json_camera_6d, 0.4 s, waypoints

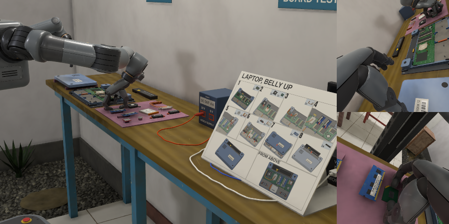R -225 -8 1820, 0 96 28, -97 7 -23, 15, tips 17 24 108, 26 67 109, 6 44 71, -13 40 63. L -467 -260 2255, 24 96 16, -87 14 48, 96, tips 17 13 122, 29 -106 123, 6 -107 125, -18 -107 121. Base. Camera 490, 0 -96 -27
{"right": {"position": [-0.225, -0.008, 1.820], "rotation": [0.241, 0.272, -0.932, -0.970, 0.070, -0.231], "gripper": 0.015, "thumb": [0.017, 0.024, 0.108], "index": [0.026, 0.067, 0.109], "middle": [0.006, 0.044, 0.071], "ring": [-0.013, 0.040, 0.063]}, "left": {"position": [-0.467, -0.260, 2.255], "rotation": [-0.437, 0.257, -0.862, -0.866, 0.139, 0.480], "gripper": 0.096, "thumb": [0.017, 0.013, 0.122], "index": [0.029, -0.106, 0.123], "middle": [0.006, -0.107, 0.125], "ring": [-0.018, -0.107, 0.121]}, "base": [0.000, 0.000, 0.000]}

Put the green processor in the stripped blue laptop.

{"right": {"position": [-0.225, -0.015, 1.818], "rotation": [0.241, 0.272, -0.932, -0.970, 0.070, -0.231], "gripper": 0.001, "thumb": [0.017, 0.028, 0.107], "index": [0.026, 0.062, 0.107], "middle": [0.006, 0.044, 0.066], "ring": [-0.013, 0.041, 0.059]}, "left": {"position": [-0.467, -0.260, 2.255], "rotation": [-0.435, 0.257, -0.863, -0.867, 0.140, 0.479], "gripper": 0.096, "thumb": [0.017, 0.013, 0.122], "index": [0.029, -0.106, 0.123], "middle": [0.006, -0.107, 0.125], "ring": [-0.018, -0.107, 0.121]}, "base": [0.000, 0.000, 0.000]}
